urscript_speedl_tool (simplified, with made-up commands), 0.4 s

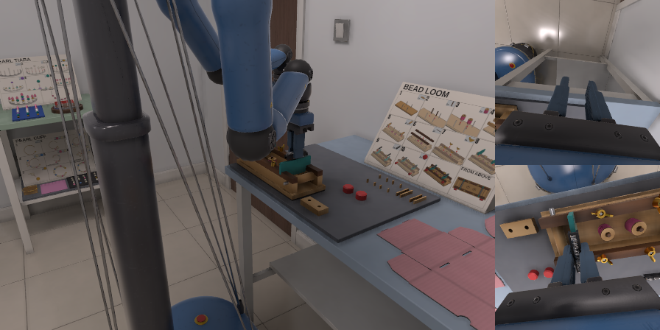R 130 392 1013, 0 100 0, -51 0 86, 14. L 127 395 1468, 0 100 0, 89 0 45, 29. Base. Camera 515, -1 39 92, 100 2 0

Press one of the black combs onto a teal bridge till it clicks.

right: speedl(in_tool([0.002, 0.001, 0.023, 0.00, 0.00, 0.00]), a=5)
right: rq_move(255)
left: speedl(in_tool([0.000, 0.000, 0.000, 0.00, 0.00, 0.00]), a=5)
left: rq_move(176)
set_base([0.000, 0.000, 0.000])
